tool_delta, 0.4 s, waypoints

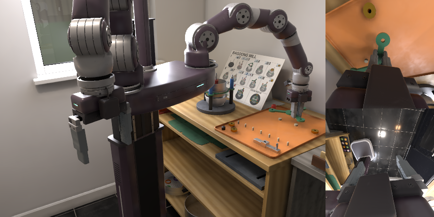R -133 272 498, 0 100 0, -73 0 -69, 94. L 605 516 1170, 1 100 0, -100 1 -3, 15. Base. Camera 572, -2 36 93, 100 5 0

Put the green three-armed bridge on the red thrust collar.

R500500500500500500500 L499501475500499499485 B500500500
